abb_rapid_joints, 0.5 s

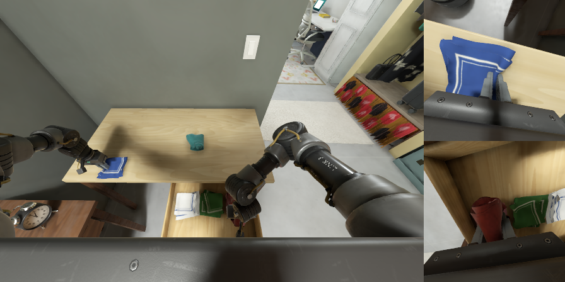R joints 67 5 -128 122 -70 -44 28, 256 -117 781, 7 0 -100, -1 100 0, 25. L joints 72 55 -115 56 -48 15 -82, 493 593 794, 4 -6 -100, 0 100 -6, 9. Torso joints 815. Base. Head 0 52. Camera 124 -1 1504, 61 0 -79, 0 -100 0
T_ROB_R: MoveAbsJ [67.1,4.8,-127.7,122.3,-69.9,-43.7,28.3], vmax, fine, tool0;
T_ROB_R: g_MoveTo 25.2;
T_ROB_L: MoveAbsJ [72.2,55.1,-114.9,56.1,-48.2,14.9,-81.6], vmax, fine, tool0;
T_ROB_L: g_MoveTo 8.9;
Set_torso [815.0];
Set_base [0.0,0.0,0.0];
Set_head [0.0,52.1];

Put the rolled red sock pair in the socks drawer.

T_ROB_R: MoveAbsJ [59.0,5.9,-130.9,120.2,-69.4,-51.8,27.3], vmax, fine, tool0;
T_ROB_R: g_MoveTo 24.5;
T_ROB_L: MoveAbsJ [71.7,54.8,-114.9,55.7,-47.9,15.1,-81.6], vmax, fine, tool0;
T_ROB_L: g_MoveTo 4.9;
